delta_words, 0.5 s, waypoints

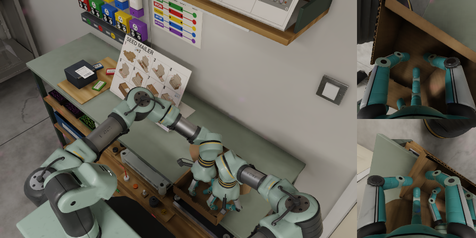R 164 1046 578, 2 100 0, -75 2 66, 34, tips 0 -17 133, 25 15 147, -24 14 147. L 81 1085 665, -13 98 -14, -29 10 95, 34, tips 0 25 147, 22 -12 146, -22 -13 147. Base. Camera 1106, 0 72 69, 100 0 0

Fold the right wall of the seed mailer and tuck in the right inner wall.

R right 5 down 26 near 5 tipleft 1 open 1t500479513i491494500m508495499 L left 2 down 8 away 1 tipnear 1 tipleft 1 open 6t500504502i500500500m496500501 B500500500
